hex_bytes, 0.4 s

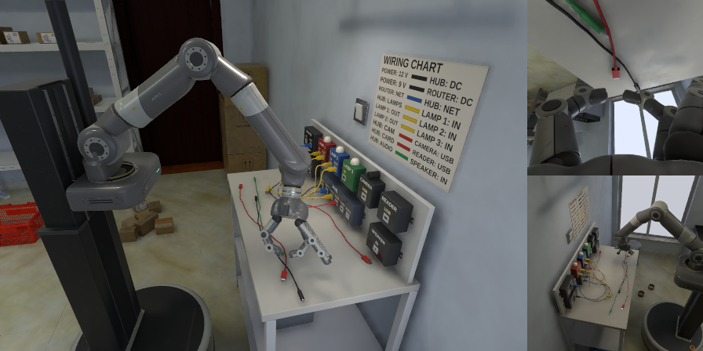R 60 604 668, -12 87 -49, 95 -4 -30, 23, tips 0 -24 158, 30 123 158, 0 22 160, -30 125 157. Camera 671, 0 45 89, 100 1 0

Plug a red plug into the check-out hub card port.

8438048787EC8017DCE428008168058008008008007CA7F5800800800
